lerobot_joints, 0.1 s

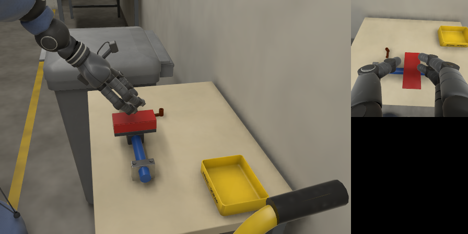R joints 135 41 -121 127 -59 -16 -104, 779 -166 967, 69 10 -72, 12 -99 -2, 41, tips 0 -33 177, 15 31 178, -15 32 178. Torso joints 444. Base. Camera 773 -935 1420, 14 82 -56, 99 -13 5
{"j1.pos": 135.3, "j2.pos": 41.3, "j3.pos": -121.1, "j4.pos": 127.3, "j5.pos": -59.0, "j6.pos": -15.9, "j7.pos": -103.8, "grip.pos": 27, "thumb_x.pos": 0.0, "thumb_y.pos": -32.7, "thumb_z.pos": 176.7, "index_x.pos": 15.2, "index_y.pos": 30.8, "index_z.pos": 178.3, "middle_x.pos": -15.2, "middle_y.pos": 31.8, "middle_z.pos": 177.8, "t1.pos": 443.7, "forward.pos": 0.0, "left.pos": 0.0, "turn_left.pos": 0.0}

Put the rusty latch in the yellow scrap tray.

{"j1.pos": 135.2, "j2.pos": 35.7, "j3.pos": -121.1, "j4.pos": 124.3, "j5.pos": -60.7, "j6.pos": -14.9, "j7.pos": -104.0, "grip.pos": 22, "thumb_x.pos": 0.0, "thumb_y.pos": -31.7, "thumb_z.pos": 176.7, "index_x.pos": 15.2, "index_y.pos": 29.8, "index_z.pos": 178.3, "middle_x.pos": -15.2, "middle_y.pos": 31.8, "middle_z.pos": 178.8, "t1.pos": 444.8, "forward.pos": 0.0, "left.pos": -0.1, "turn_left.pos": 0.0}
